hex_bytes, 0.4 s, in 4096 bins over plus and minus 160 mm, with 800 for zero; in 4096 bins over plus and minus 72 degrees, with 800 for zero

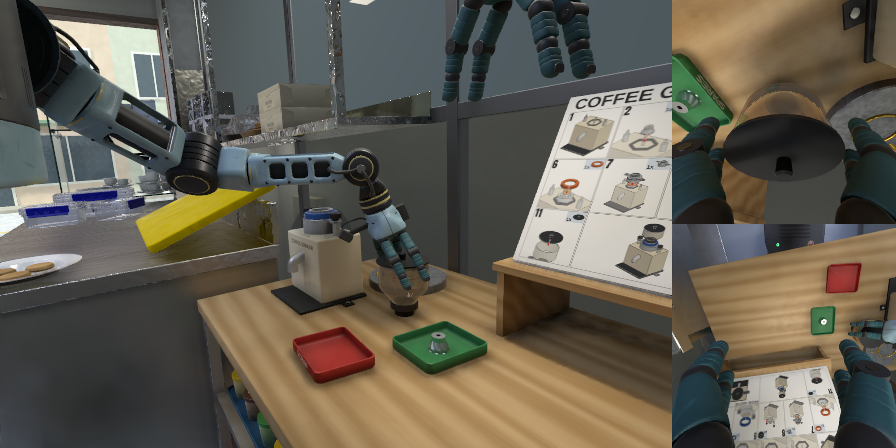R 176 -65 399, 0 100 0, -36 0 93, 112, tips 19 -66 131, 19 66 131, -19 66 131, -19 -66 131. L 120 233 722, 34 94 5, -14 0 99, 112, tips 19 73 127, 19 -73 127, -19 -74 127, -19 74 127. Base. Camera 324, -1 18 98, 100 6 0

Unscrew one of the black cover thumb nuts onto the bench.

8008008008008008000008008008008008008008008008008008008007DD8045A0800800800000800800800800800800800800800800800800800800800
